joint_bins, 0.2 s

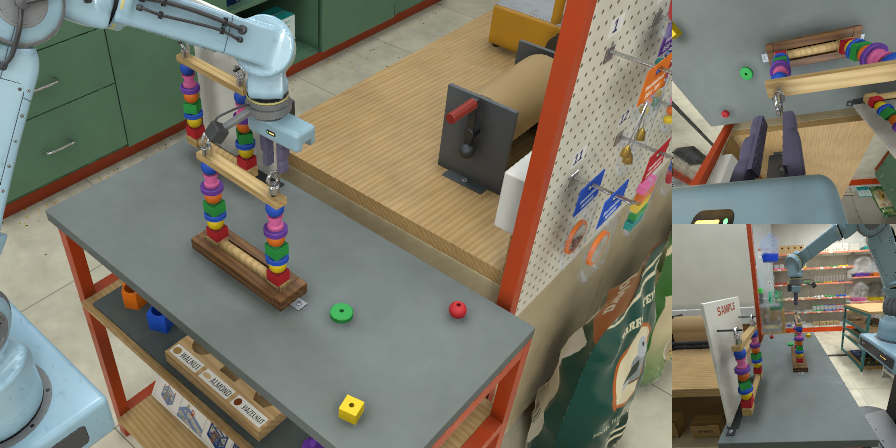R joints -23 31 -43 95 2 74 -50, 563 -59 296, 0 0 -100, -5 100 0, 20. Torso joints 577. Camera -66 -765 963, 57 51 -65, 68 -73 2

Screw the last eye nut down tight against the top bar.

128 128 128 128 128 128 128 70 128
